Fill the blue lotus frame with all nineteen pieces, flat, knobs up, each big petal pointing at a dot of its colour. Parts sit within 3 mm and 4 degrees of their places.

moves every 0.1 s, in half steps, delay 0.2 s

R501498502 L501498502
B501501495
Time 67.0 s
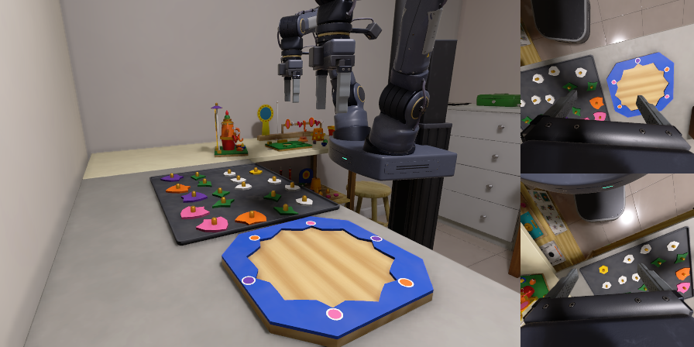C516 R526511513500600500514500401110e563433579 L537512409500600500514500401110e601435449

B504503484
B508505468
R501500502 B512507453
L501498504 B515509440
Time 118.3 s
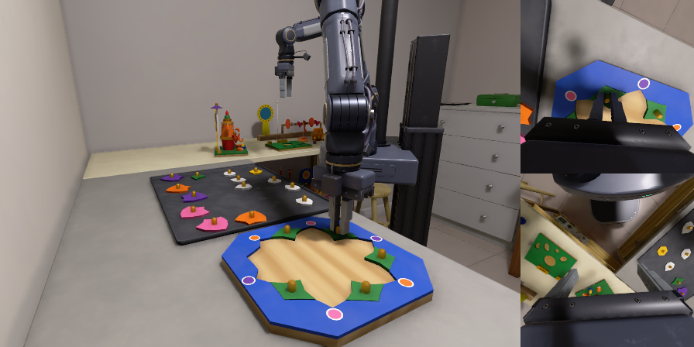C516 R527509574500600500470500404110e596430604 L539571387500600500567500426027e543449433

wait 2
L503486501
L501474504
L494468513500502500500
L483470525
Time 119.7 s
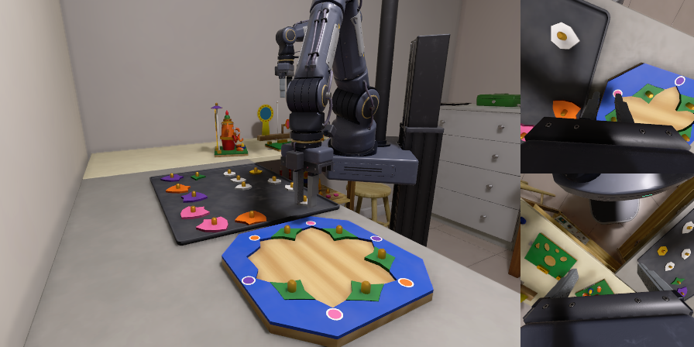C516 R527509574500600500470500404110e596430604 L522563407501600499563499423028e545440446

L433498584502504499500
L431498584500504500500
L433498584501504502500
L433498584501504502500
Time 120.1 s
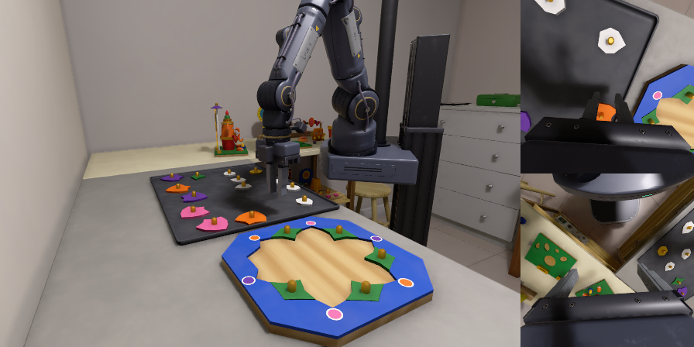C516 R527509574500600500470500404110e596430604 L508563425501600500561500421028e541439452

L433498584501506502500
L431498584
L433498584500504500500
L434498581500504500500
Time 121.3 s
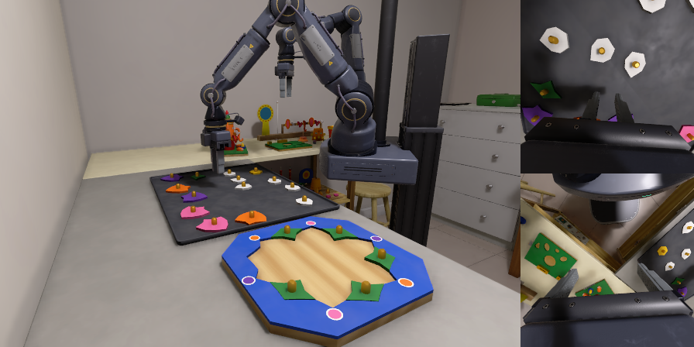C516 R527509574500600500470500404110e596430604 L462563480501600500553499415028e515449479

L441500575501506502500
L451504561
L461510547500504500500
L474514534500504500500
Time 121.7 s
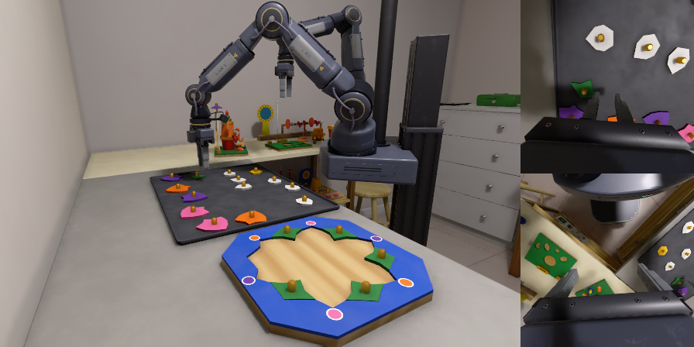C516 R527509574500600500470500404110e596430604 L448563497500600500550500413028e508456488

L484518520
L493518511501502502500
L497512503
hold
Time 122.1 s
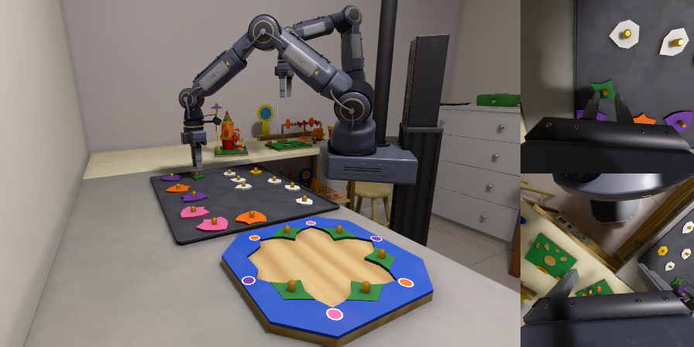C516 R527509574500600500470500404110e596430604 L443566503501600500548499412028e505461491

hold
hold
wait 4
L502512499
L502524499
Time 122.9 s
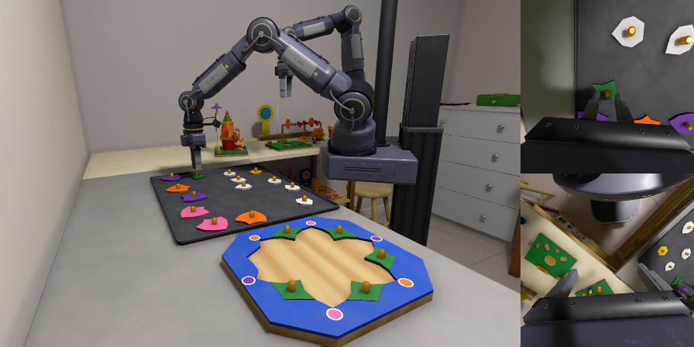C516 R527509574500600500470500404110e596430604 L442568503500600500548500412028e504462491

L502526499
L502516499
L503508501
hold
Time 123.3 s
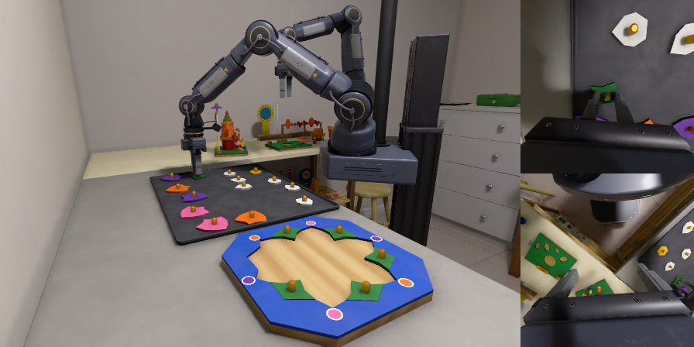C516 R527509574500600500470500404110e596430604 L442572503500600500548500412028e502464492

hold
L502498499500500500472
hold
hold
hold
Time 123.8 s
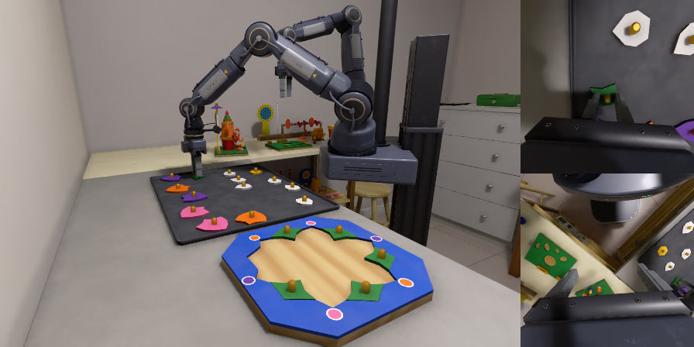C516 R527509574500600500470500404110e596430604 L442573503500600500548500412028e502465492

hold
hold
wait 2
L502480499
L503462497
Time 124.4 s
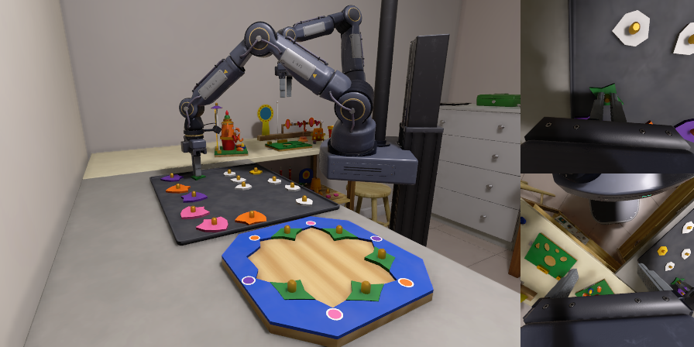C516 R527509574500600500470500404110e596430604 L442573503500600500548500412011e502465492

L506452487
L514456472500502500500
L521468451
L530480431500502500500
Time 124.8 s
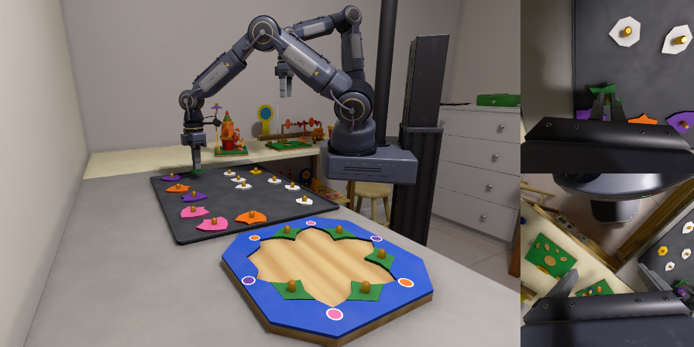C516 R527509574500600500470500404110e596430604 L443565501500600500547500412011e506459489

L538488411500502500500
L544492399499504498500
L547496394
L547498396500502500500
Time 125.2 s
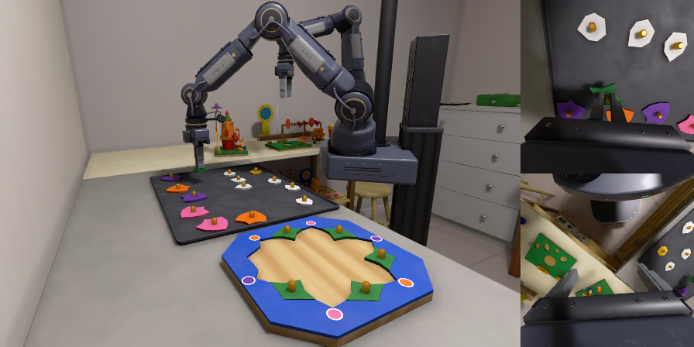C516 R527509574500600500470500404110e596430604 L451562483500600500545500411011e511453479

L547498394500502500500
L545498394500504500500
L545500394
L547498394498502501500
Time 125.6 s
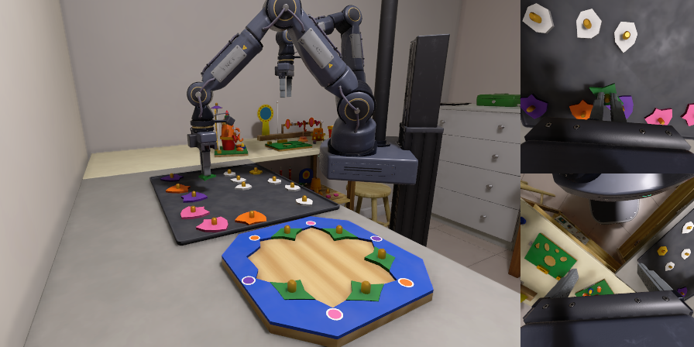C516 R527509574500600500470500404110e596430604 L459562463500600500544500410011e515450470

L546498398498502501500
L545498396
L545498396499502498500
L546498392500504500500
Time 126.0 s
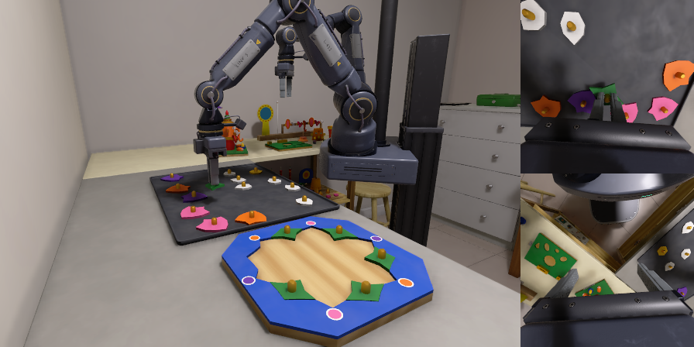C516 R527509574500600500470500404110e596430604 L469562438500600500542500409011e522448457

L545498396
L545498396498502501500
L547498396
L547498396500504500500
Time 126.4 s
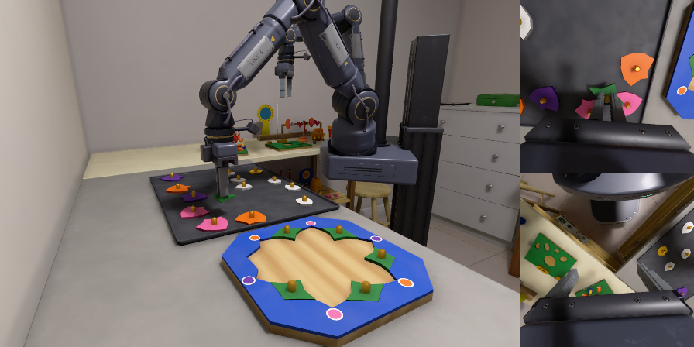C516 R527509574500600500470500404110e596430604 L479562415500600500540500408011e526450447

L547498396
L547498394
L545498396498502501500
L545498396498504501500
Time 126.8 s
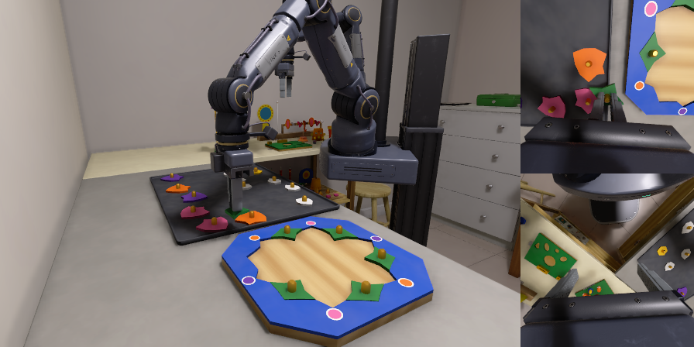C516 R527509574500600500470500404110e596430604 L488562392500600500538500408011e529454438

L542502406
L535504423500502500500
L528510440
L520516458498502501500
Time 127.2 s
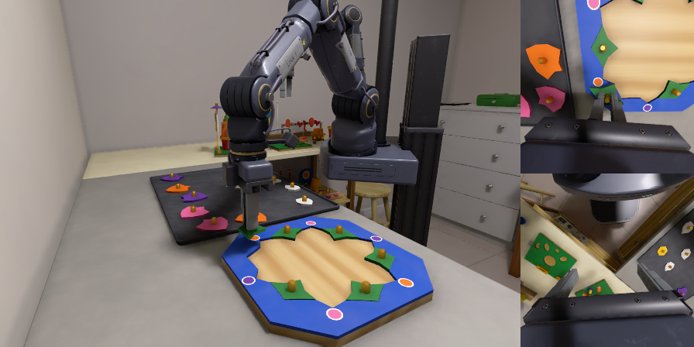C516 R526509574500600500470500404110e596430604 L496563372500600500536500407011e531462429

L513520475
L508518487
L504510494
L504502499
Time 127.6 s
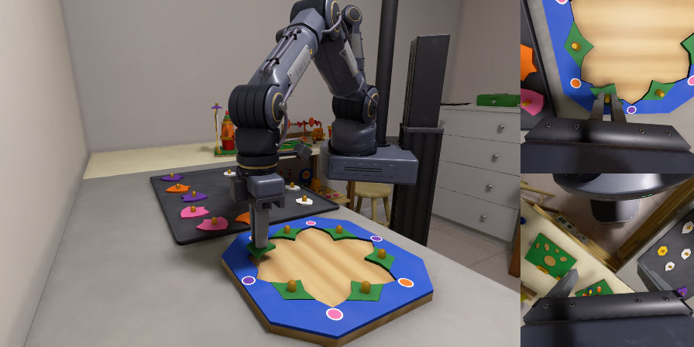C516 R527509574500600500470500404110e596430604 L499567366500600500536500407011e531467425

L503498501
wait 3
L501496502500502500500
hold
L501498504500500500500
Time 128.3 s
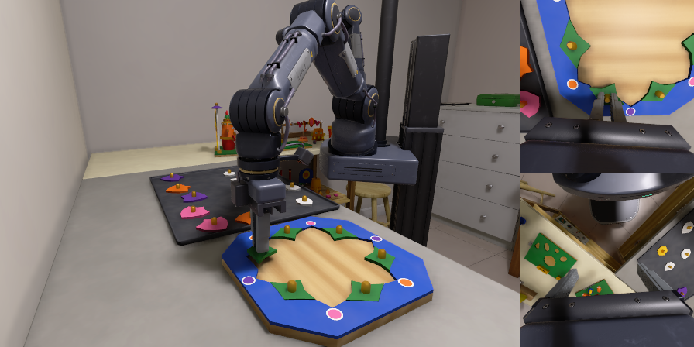C516 R527509574500600500470500404110e596430604 L499567365500600500535500406011e531467424

L503498501
hold
hold
L503500501
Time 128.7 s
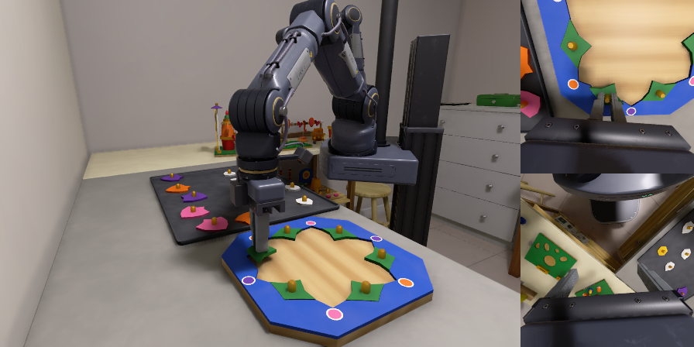C516 R527509574500600500470500404110e596430604 L499567365500600500535500406011e531467424

L503506501
L503510503
L503510503
L503508501
L500506500
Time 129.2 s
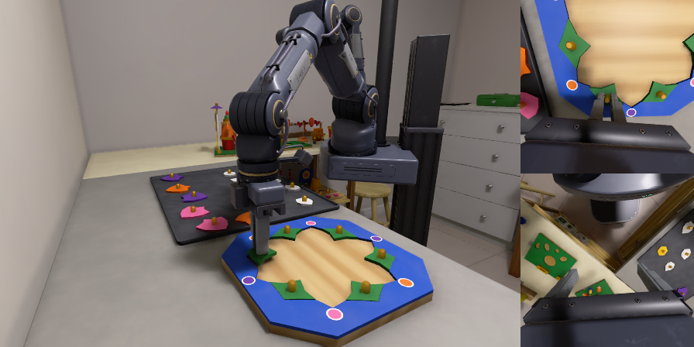C516 R526509574500600500470500404110e596430604 L499569366500600500535500406011e530468424

L500504500
L501502502
L499500503
hold
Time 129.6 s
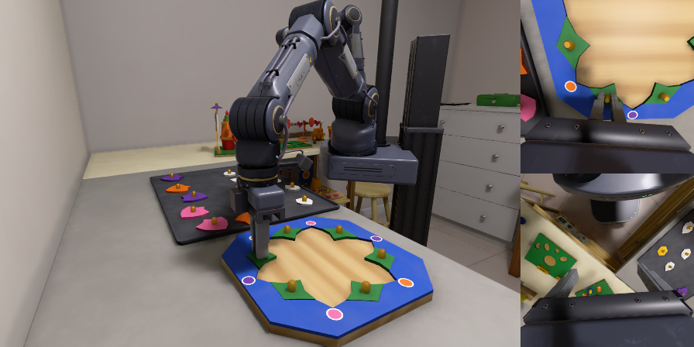C516 R526509574500600500470500404110e596430604 L499571365500600500535500406011e530469424

hold
L500498500500500500517
hold
hold
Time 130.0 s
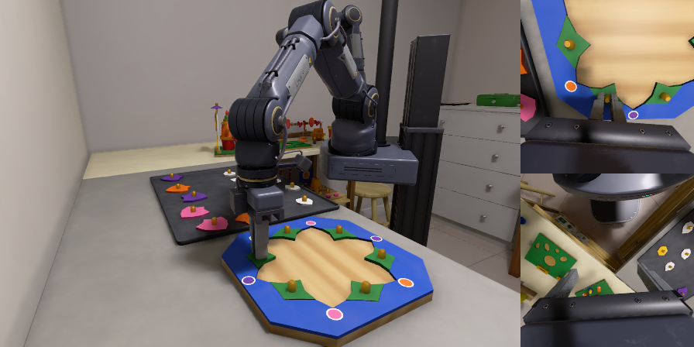C516 R527509574500600500470500404110e596430604 L499571365500600500535500406011e530469424

hold
L503498501
hold
hold
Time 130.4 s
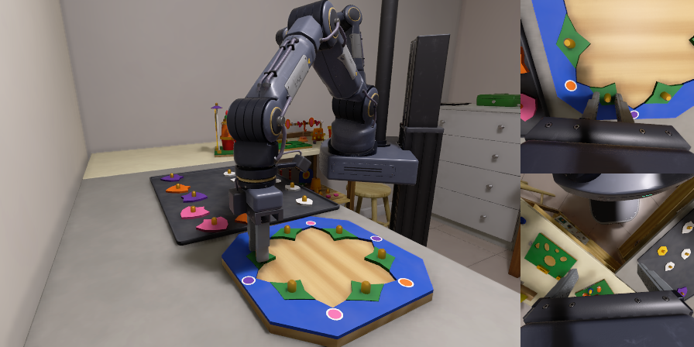C516 R526509574500600500470500404110e596430604 L498571366500600500535500406028e529469424

L503484501
L501472502
L496466512500508500500
L487470525500516500500
L474476542500522500500
